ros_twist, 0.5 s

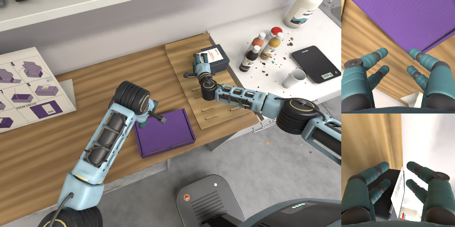R 754 -133 985, 92 -26 -28, 27 -8 96, 29, tips 18 -23 131, 19 22 131, -19 22 131, -19 -22 131. L 540 203 1061, 20 -8 -98, -60 78 -18, 35, tips 19 25 131, 19 -25 131, -19 -25 131, -19 25 131. Base. Camera 282 208 1638, 36 -15 -92, -37 -93 1

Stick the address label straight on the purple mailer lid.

right_twist: {linear: {x: 0.000, y: 0.000, z: 0.000}, angular: {x: 0.00, y: 0.00, z: 0.00}}
right_gripper: {position: 0.015}
right_thumb: {thumb_x: 0.000, thumb_y: 0.017, thumb_z: 0.000}
right_index: {index_x: 0.000, index_y: -0.016, index_z: 0.000}
right_middle: {middle_x: 0.000, middle_y: -0.013, middle_z: 0.000}
right_ring: {ring_x: 0.000, ring_y: 0.014, ring_z: 0.000}
left_twist: {linear: {x: 0.000, y: 0.000, z: 0.000}, angular: {x: 0.00, y: 0.00, z: 0.00}}
left_gripper: {position: 0.035}
left_thumb: {thumb_x: 0.000, thumb_y: 0.000, thumb_z: 0.000}
left_index: {index_x: 0.000, index_y: 0.000, index_z: 0.000}
left_middle: {middle_x: 0.000, middle_y: 0.000, middle_z: 0.000}
left_ring: {ring_x: 0.000, ring_y: 0.000, ring_z: 0.000}
cmd_vel: {linear: {x: 0.000, y: 0.000}, angular: {z: 0.000}}
